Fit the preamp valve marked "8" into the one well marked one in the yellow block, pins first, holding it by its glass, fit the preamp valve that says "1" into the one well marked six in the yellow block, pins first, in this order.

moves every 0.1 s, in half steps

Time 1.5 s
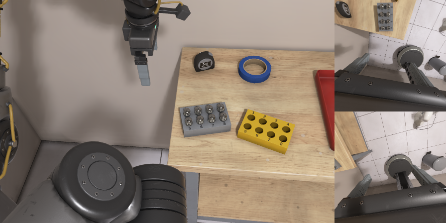C552 R493638285500600500489500401110e452562232 L483639395500600500489500401110e419556396

L500500500500500500460
L506508501500498498460
L513522505501498496460e509528531
L526540512500496492460e516544545
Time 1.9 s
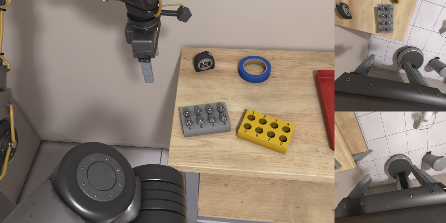C552 R493638284500600500489500401110e452562232 L485642395502600500490501401074e420558399

L538558521499492487460
L545572527499490485460
L553582527500488484473
L557588528500488482500
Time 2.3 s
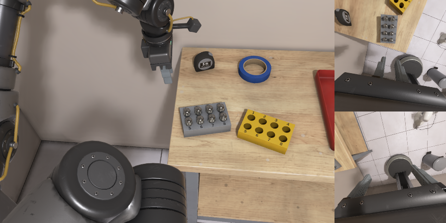C552 R493638285500600500489500401110e452562232 L493656400511599500496500400025e425569408

L559588528502488482500
L557590530502488482500
L557588530501488480500
L555590527501488480500
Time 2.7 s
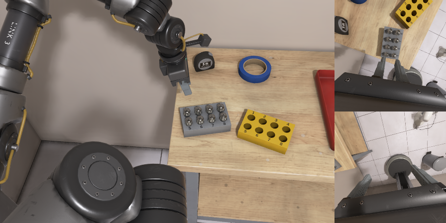C552 R493638285500600500489500401110e452562232 L507677407525597502506501400025e433583416

L548590523500488482500
L537588519500490484500
L522578511500494490500
L511560505
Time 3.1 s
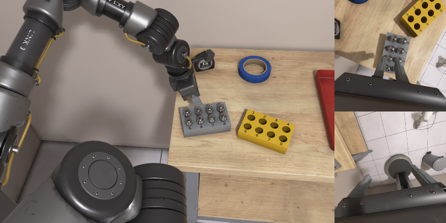C552 R493638285500600500489500401110e452562232 L514695411533594504512500401025e438596420

L504542501
L502522500
L500506500500500498500
hold
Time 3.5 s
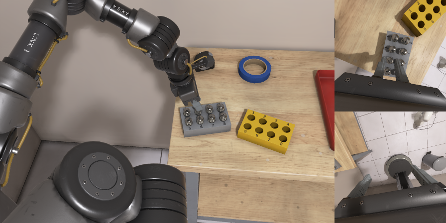C552 R493638285500600500489500401110e452562232 L514699411534594504512500401025e440600420

hold
L500502498
L502508499
L503514497
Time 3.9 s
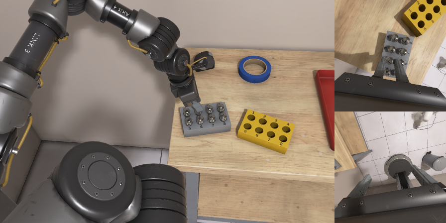C552 R493638285500600500489500401110e452562232 L515700411534594504512500401025e440600420

L500522498
L500528500
L500526500
L500520498
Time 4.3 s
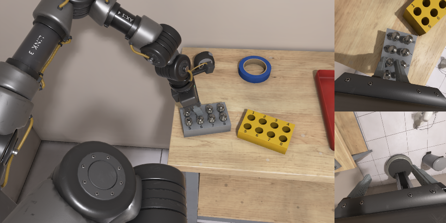C552 R493638285500600500489500401110e452562232 L515705410534594504512500401025e443602420

L499512498
hold
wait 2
L500500500500500500492
hold
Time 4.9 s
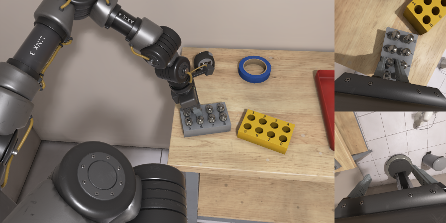C552 R493638285500600500489500401110e452562232 L515706410534594504512500401025e443603420

hold
L500498500
L500498500500500500494
hold
L500492500
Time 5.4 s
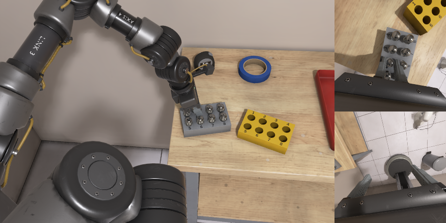C552 R493638285500600500489500401110e452562232 L515706410534594504512500401021e443603420

L500478500e497486497
L499462498e491476496
L499448498
L506434499
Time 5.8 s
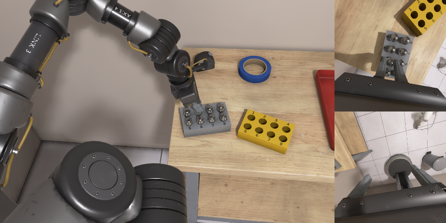C552 R493638285500600500489500401110e452562232 L515699410534594504512500401020e441599420

L519420498
L545428494
L577456487
L603484483
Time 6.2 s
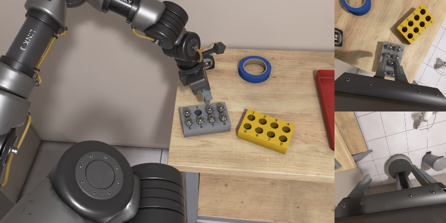C552 R493638285500600500489500401110e452562232 L523686409534594504513500401020e446591414

L613498481
L611504482500502498500
L609504482
L588520483
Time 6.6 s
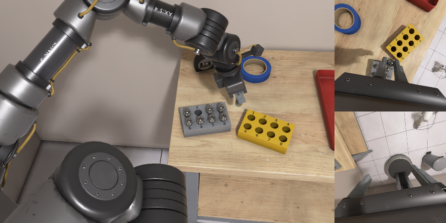C552 R493638285500600500489500401110e452562232 L547686405533594504512500401020e466593400

L558544489
L527554498
L510542502
L499524504
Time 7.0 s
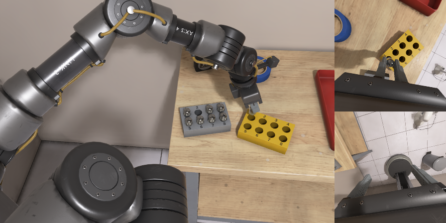C552 R494638285500600500489500401110e452562232 L555695403534594504512500401020e474601395

L498508501
hold
hold
hold
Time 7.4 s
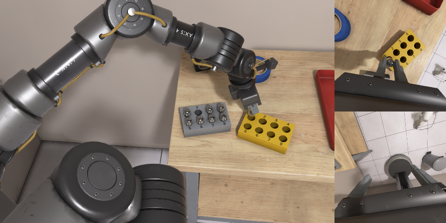C552 R493638285500600500489500401110e452562232 L555696404534594504512500401020e474602395

L500510498
L503518497500500502500
L502524499
L502526499
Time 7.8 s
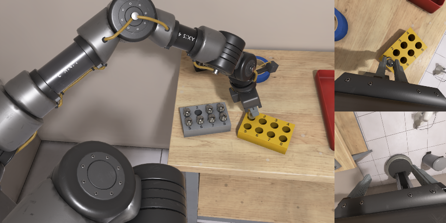C552 R493638285500600500489500401110e452562232 L556699403533594504512500401020e476604395

L500528500
L498528500
L498526500e505510497
L500516500e505504495
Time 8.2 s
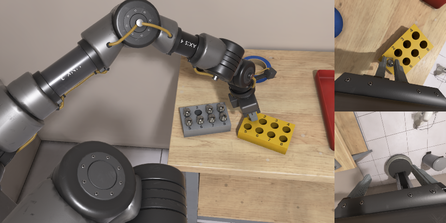C552 R493638285500600500489500401110e452562232 L556706403533594504512500401020e477608394

L500508500
hold
L498502500
hold
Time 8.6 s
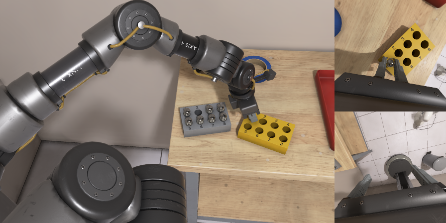C552 R493638285500600500489500401110e452562232 L556707403534594504512500401020e478608394

L498502500500500500511
hold
hold
hold
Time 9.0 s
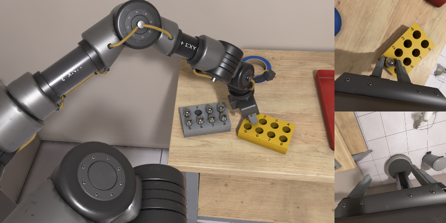C552 R493638285500600500489500401110e452562232 L555707403534594504512500401031e477608394

L500496500
L500482500
L500464500
L494444499
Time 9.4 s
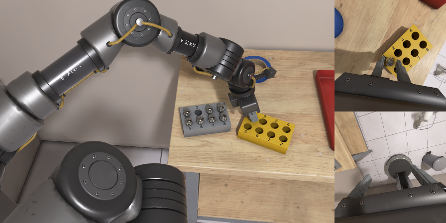C552 R493638285500600500489500401110e452562232 L555704403534594504512500401031e477606394

L484430498
L449442497
L417462497
L396482497
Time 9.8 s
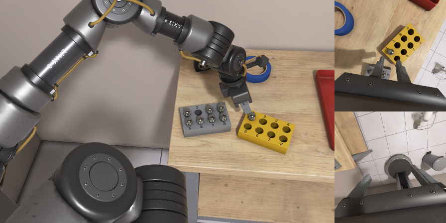C552 R494638284500600500489500401110e452562232 L546692403534594504512500401031e467595401

L392494496e420474555
L393502494
L397506493
L419520494
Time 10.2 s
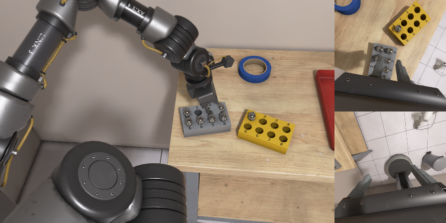C552 R493638285500600500489500401110e452562232 L523691402534594504512500401031e449592413

L443534497
L469538499
L488530499
L498516500
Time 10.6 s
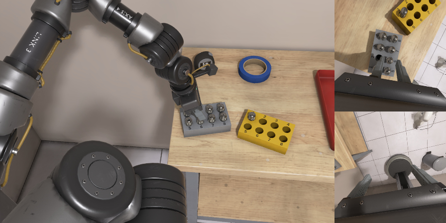C552 R493638285500600500489500401110e452562232 L516698402534594504512500401031e445596417

hold
hold
hold
L500506498500498500500
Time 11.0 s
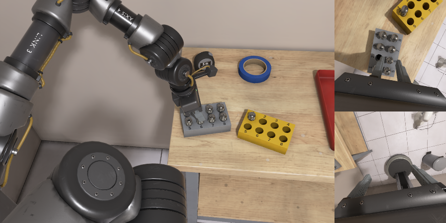C552 R493638285500600500489500401110e452562232 L516699402534594504512500401031e445596417

L500514498
L500524498
L500528500
L500526502
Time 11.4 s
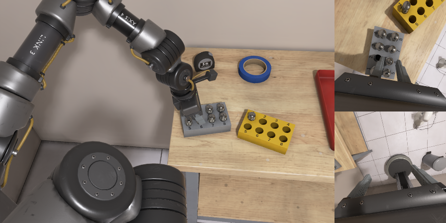C552 R493638285500600500489500401110e452562232 L516703401534594504513500401031e447599417

L500520500
L498512500
hold
hold
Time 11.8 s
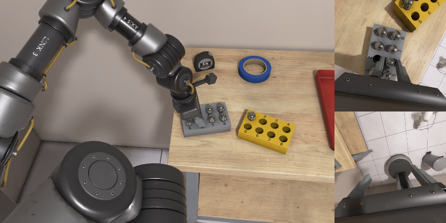C552 R493638285500600500489500401110e452562232 L516706401534594504513500401031e448600417

hold
L500500500500500500485
hold
hold
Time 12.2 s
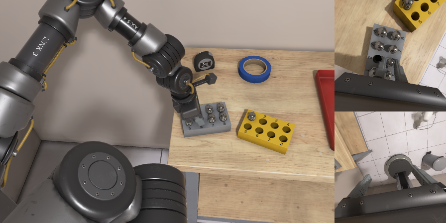C552 R493638285500600500489500401110e452562232 L516706402534594504512500401021e448600417

hold
L500490498
L500476498500500500494
L500460500
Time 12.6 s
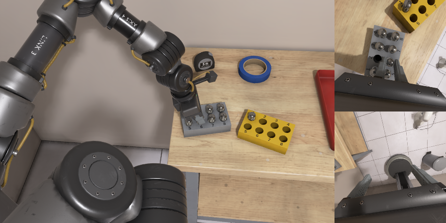C552 R493638285500600500489500401110e452562232 L516703401534594504512500401020e447599417

L498446500
L509430498
L526418494
L554430488
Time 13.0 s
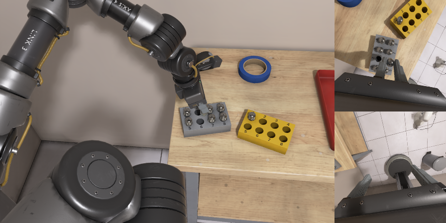C552 R493638285500600500489500401110e452562232 L519688401534594504512500401020e444592415

L586462481
L611488474
L615500473
L615504473
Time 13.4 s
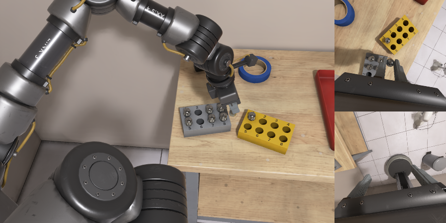C552 R494638285500600500489500401110e452562232 L539685396533594504513500401020e461589402

L613504475
L596518477
L565544484
L532554493
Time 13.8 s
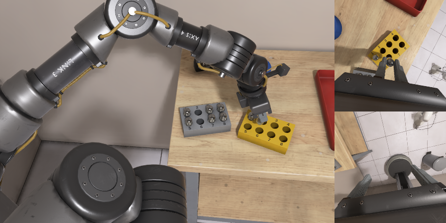C552 R494638284500600500489500401110e452562232 L559692391533594504512500401020e477596389

L512546501
L501526502
hold
hold
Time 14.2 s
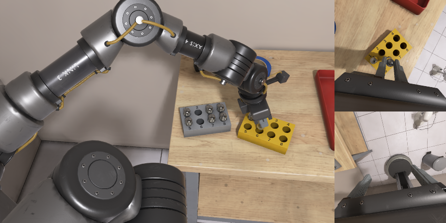C552 R493638285500600500489500401110e452562232 L560696391534594504512500401020e480601388

hold
hold
L500510502
L498518500
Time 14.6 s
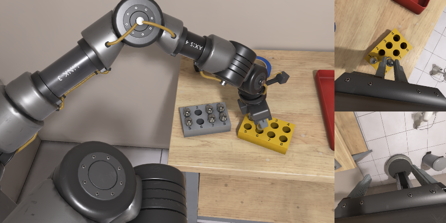C552 R493638285500600500489500401110e452562232 L560698391534594504512500401020e480602388

L498524500
L500526500
L500528500
L498528500e508512494
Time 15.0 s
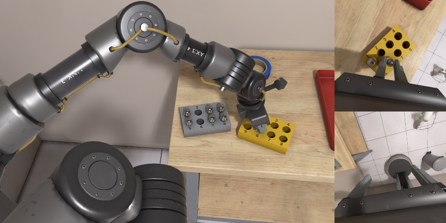C552 R493638285500600500489500401110e452562232 L560703391534594504512500401020e481605388

L498524500e509504488
L500518498e510500484
L500508498e506500491
Le501498496
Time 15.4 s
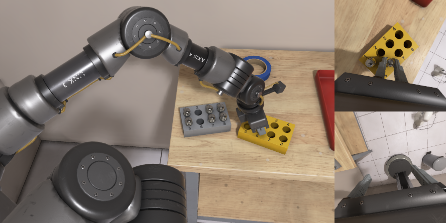C552 R493638284500600500489500401110e452562232 L560706391534594504513500401020e483606386

hold
hold
L500502500500500500511
hold
hold
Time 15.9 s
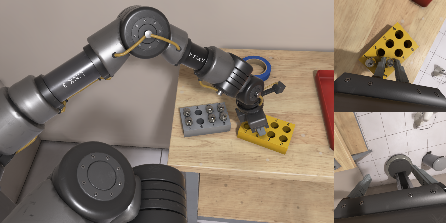C552 R493638285500600500489500401110e452562232 L560706391534594504512500401031e482605386

hold
L498496500
L498484500
L500466500e489488512
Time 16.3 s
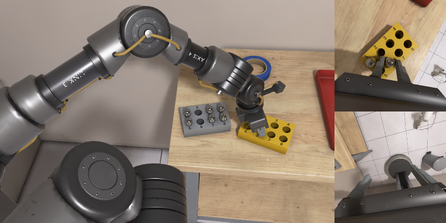C552 R493638285500600500489500401110e452562232 L559706391534594504513500401031e482605386

L500446500
L496430499
L479420493
L462416485
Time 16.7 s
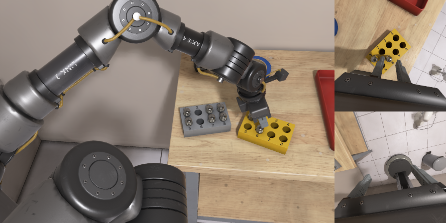C552 R494638285500600500489500401110e452562232 L558692391534594504512500401031e477596388

L455432483e455450527
L457450484e459466527
L465468490e471478520
L477482493
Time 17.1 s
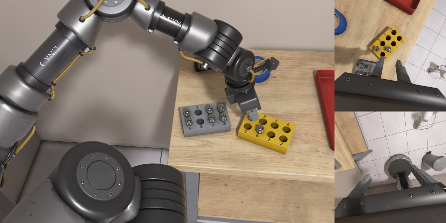C552 R493638285500600500489500401110e452562232 L549680388535594504512500401031e469588394

L489492495
hold
hold
hold
